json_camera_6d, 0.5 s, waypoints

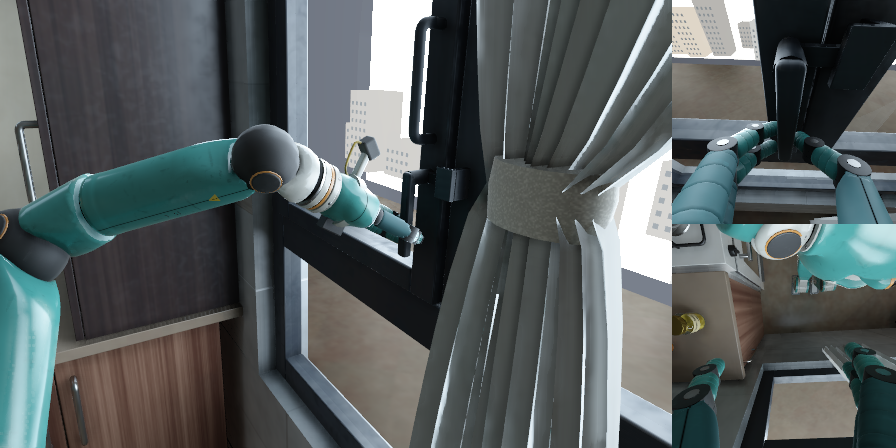R 159 267 35, -2 95 31, -53 -28 80, 126, tips 0 -75 146, 12 74 147, -12 74 147. L 94 11 641, 72 34 60, 52 30 -80, 13, tips 0 18 146, 12 -11 147, -12 -14 147. Camera 1504, 2 -95 -31
{"right": {"position": [0.159, 0.267, 0.035], "rotation": [-0.849, 0.150, -0.506, -0.528, -0.275, 0.804], "gripper": 0.126, "thumb": [0.000, -0.075, 0.146], "index": [0.012, 0.074, 0.147], "middle": [-0.012, 0.074, 0.147]}, "left": {"position": [0.094, 0.011, 0.641], "rotation": [0.451, -0.892, -0.035, 0.525, 0.297, -0.798], "gripper": 0.013, "thumb": [0.000, 0.018, 0.146], "index": [0.012, -0.011, 0.147], "middle": [-0.012, -0.014, 0.147]}}

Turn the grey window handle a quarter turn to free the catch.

{"right": {"position": [0.159, 0.267, 0.034], "rotation": [-0.849, 0.150, -0.506, -0.528, -0.275, 0.804], "gripper": 0.126, "thumb": [0.000, -0.075, 0.146], "index": [0.012, 0.074, 0.147], "middle": [-0.012, 0.074, 0.147]}, "left": {"position": [0.082, 0.000, 0.657], "rotation": [0.595, -0.765, -0.247, 0.487, 0.587, -0.647], "gripper": 0.000, "thumb": [0.000, -0.011, 0.130], "index": [0.012, 0.011, 0.136], "middle": [-0.012, 0.009, 0.137]}}
